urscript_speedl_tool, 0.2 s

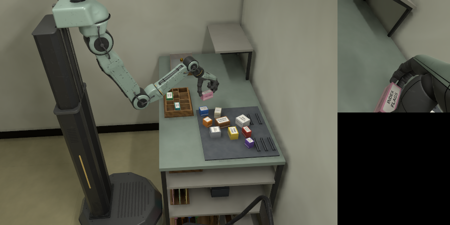R 180 1050 1553, 2 100 -5, 87 1 49, 69, tips 20 11 149, 31 99 150, 8 98 150, -14 50 69. Base. Camera 1178, -3 61 79, 100 5 0

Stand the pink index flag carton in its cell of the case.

speedl(in_tool([0.187, -0.126, -0.005, -0.05, -0.09, -1.19]), a=5)
rq_move(136)
set_thumb([0.000, 0.000, 0.000])
set_index([0.000, 0.000, 0.000])
set_middle([0.000, 0.000, 0.000])
set_ring([0.000, 0.000, 0.000])
set_base([0.000, 0.000, 0.00])
